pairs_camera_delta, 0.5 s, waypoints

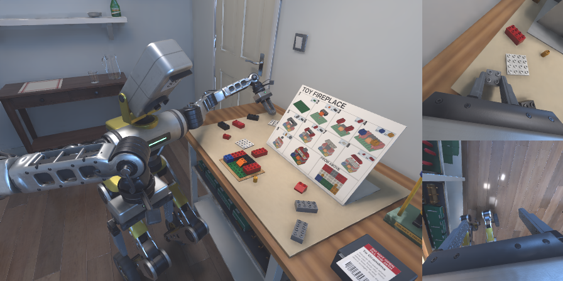R -145 208 525, 0 85 52, -69 37 -62, 110. L 344 -171 1313, 51 86 -2, -68 38 -63, 31. Base. Camera 588, 1 -85 -52

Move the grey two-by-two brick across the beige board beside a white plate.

R: position x=+0 y=+0 z=+0 | L: position x=-1 y=+15 z=+10 grip=+15 | base forward=+0 left=+0 turn_left=+0.0
